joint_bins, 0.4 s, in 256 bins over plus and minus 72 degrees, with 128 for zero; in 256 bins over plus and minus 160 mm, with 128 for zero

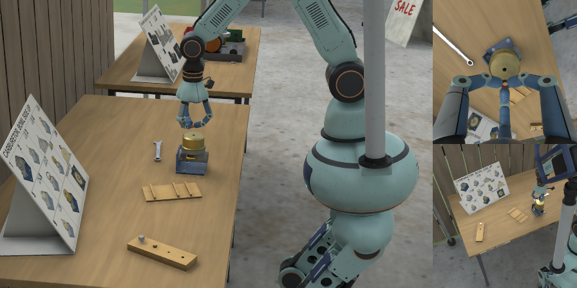R joints -2 19 115 -1 39 -117, 421 13 144, 0 -1 -100, -50 87 0, 11, tips 0 -13 132, 12 6 133, -12 7 132. Torso joints 277. Base. Camera 198 1832 852, 7 -92 -38, -99 -10 4

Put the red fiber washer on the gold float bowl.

130 132 131 128 121 126 0 128 128 128 128 128 128 128 128 128 128 128 128 128
